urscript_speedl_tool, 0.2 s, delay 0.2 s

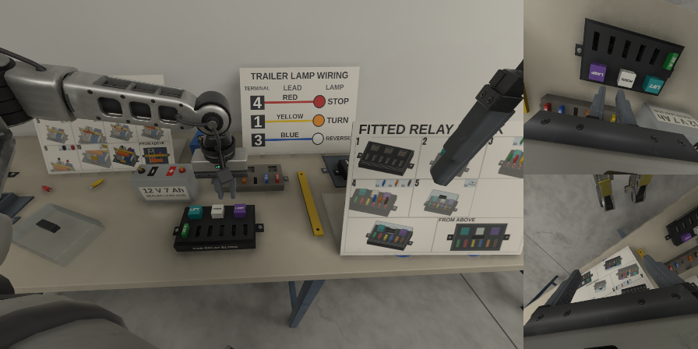R 231 121 117, 0 100 0, -94 0 35, 110. L -87 360 322, 0 100 0, -100 0 -5, 19. Base. Camera 448, 0 68 73, 100 0 0

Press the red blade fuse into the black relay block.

speedl(in_tool([0.000, 0.000, 0.000, 0.00, 0.00, 0.00]), a=5) # right
rq_move(0) # right
speedl(in_tool([-0.141, -0.185, 0.003, 0.00, 0.00, 0.00]), a=5) # left
rq_move(210) # left
set_base([0.000, 0.000, 0.00])
